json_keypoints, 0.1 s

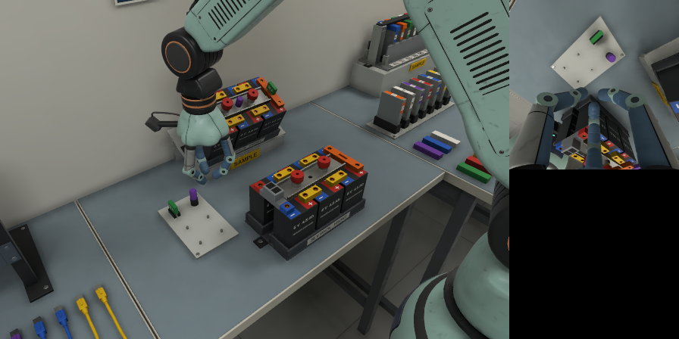R 476 134 128, 0 -1 -100, 28 -96 1, 17, tips 0 -19 145, 13 7 145, -13 7 145. Base. Camera -11 444 584, 59 -52 -62, -67 -74 -1
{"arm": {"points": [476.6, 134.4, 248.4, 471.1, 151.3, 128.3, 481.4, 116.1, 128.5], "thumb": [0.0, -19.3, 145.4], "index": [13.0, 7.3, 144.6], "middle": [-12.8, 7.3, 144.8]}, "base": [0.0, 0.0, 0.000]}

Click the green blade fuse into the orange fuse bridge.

{"arm": {"points": [489.3, 145.9, 243.4, 484.9, 167.6, 123.4, 494.4, 124.1, 123.4], "thumb": [0.0, -20.2, 146.2], "index": [17.3, 10.0, 146.1], "middle": [-18.1, 10.1, 146.3]}}
